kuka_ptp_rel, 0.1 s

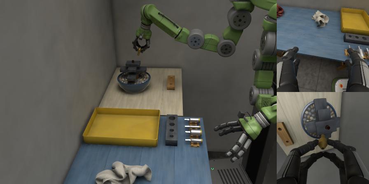R joints 16 17 74 36 45 -142 52, 601 -390 260, 21 -24 -95, 92 -27 27, 19, tips 18 -17 147, 18 18 146, -18 7 143, -18 -6 143. L joints 75 -42 45 117 94 -125 76, 329 397 141, 76 -4 -65, -4 -100 1, 126, tips 18 74 147, 18 -74 147, -18 -74 147, -18 74 147. Torso joints 706. Base. Camera 696 1179 856, -4 -86 -50, -100 7 -4

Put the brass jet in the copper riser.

R: PTP_REL {A1 -0.34, A2 1.29, A3 -2.54, A4 0.43, A5 -1.65, A6 2.28, A7 -1.79}
R: GRIP(3.7)
L: PTP_REL {A1 0.08, A2 -0.05, A3 0.00, A4 0.03, A5 0.07, A6 -0.04, A7 -0.03}
